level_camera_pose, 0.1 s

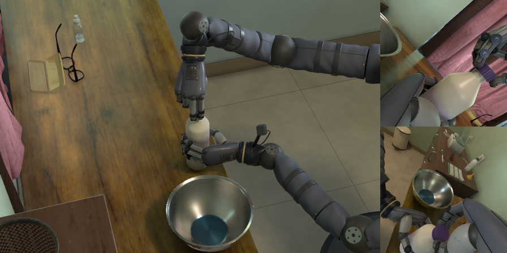R 13 1199 1143, 1 100 0, -8 0 -100, 25, tips 15 26 124, 24 65 126, 6 66 125, -10 43 56, -22 41 51. L 1 1306 1159, -68 0 74, 74 0 68, 40, tips 15 -19 124, 21 -75 125, 5 -73 125, -12 -77 121, -28 -91 109. Camera 1419, 0 74 67, 100 1 0
R503800536501600500492500400025t500500500i500500500m500500500r500500500l500500500 L500826540432500574574500568040t500500500i500500500m500500500r500500500l500500500

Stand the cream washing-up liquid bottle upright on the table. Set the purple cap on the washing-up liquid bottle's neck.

R503801536501600500486500401010t501518495i498489497m500492497l501500500 L500826540432500574574500568025t501466490i500519497m500510497r500505499
